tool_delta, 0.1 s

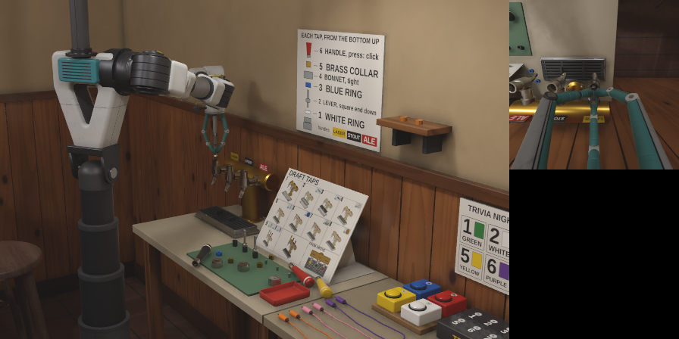R -155 607 2634, 1 100 -3, -5 3 100, 3, tips 0 -10 199, 6 3 200, -6 3 200. Base. Camera 882, 0 25 97, 100 0 0

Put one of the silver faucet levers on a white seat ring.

R500500505500500500497t500508497i488493495m512494496 B500500500
